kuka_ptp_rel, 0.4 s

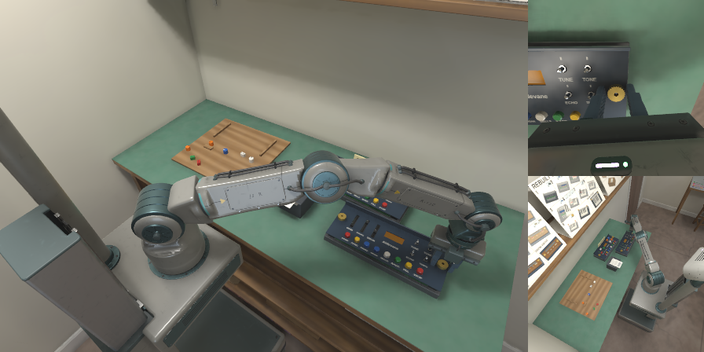R joints 48 74 -25 39 26 71 111, 461 -589 55, 0 0 -100, 8 -100 0, 32. Torso joints 597. Base. Camera -137 -483 820, 56 46 -69, 59 -81 -6

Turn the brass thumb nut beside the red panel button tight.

PTP_REL {A1 -1.77, A2 -4.83, A3 -0.17, A4 5.99, A5 -0.49, A6 -0.75, A7 -1.21}
GRIP(32.0)
